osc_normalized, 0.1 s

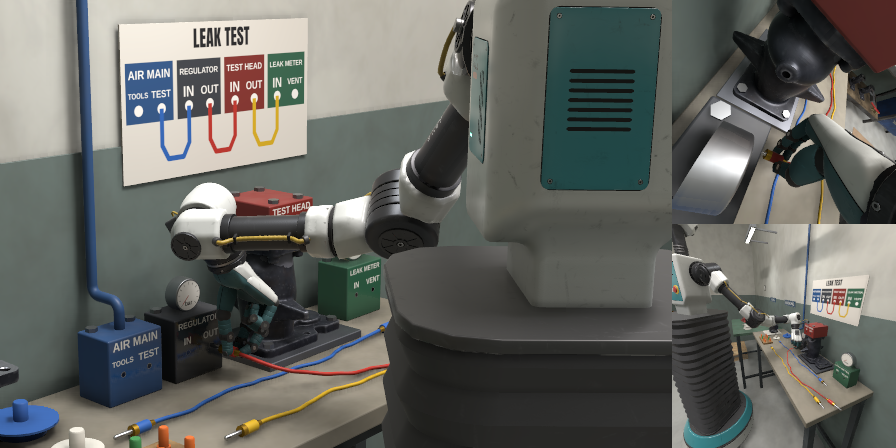R 332 -586 852, 16 20 -97, -75 -61 -25, 7, tips 15 33 125, 24 55 127, 6 54 125, -10 42 56, -22 41 51. Base. Camera 230 1004 1411, -3 -97 -22, -100 3 1

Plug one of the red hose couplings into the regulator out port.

[0.017, -0.015, -0.001, 0.000, 0.000, 0.000, 1.00, 0.000, 0.000, 0.000, 0.000, 0.000, 0.000, 0.000, 0.000, 0.000, 0.000, 0.000, 0.000, 0.000, 0.000, 0.000, 0.000, 0.000, 0.000]
